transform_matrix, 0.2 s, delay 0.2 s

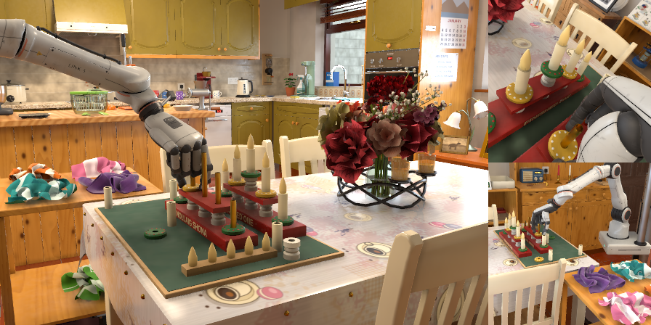R 661 304 875, 11 16 -98, 75 -66 -2, 31, tips 21 31 176, 21 101 178, 9 64 89, -14 60 80, -31 60 73. Camera 695 -863 1136, 8 98 -18, 100 -9 -1
matrix: 0.650 0.751 0.113 0.661 0.734 -0.660 0.159 0.304 0.194 -0.020 -0.981 0.875; gripper: 0.031; thumb: 0.021 0.031 0.176; index: 0.021 0.101 0.178; middle: 0.009 0.064 0.089; ring: -0.014 0.060 0.080; little: -0.031 0.060 0.073

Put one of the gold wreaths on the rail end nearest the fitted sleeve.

matrix: 0.651 0.751 0.112 0.660 0.734 -0.660 0.159 0.303 0.194 -0.021 -0.981 0.875; gripper: 0.042; thumb: 0.021 0.023 0.176; index: 0.021 0.112 0.178; middle: 0.009 0.061 0.099; ring: -0.014 0.058 0.085; little: -0.031 0.058 0.077
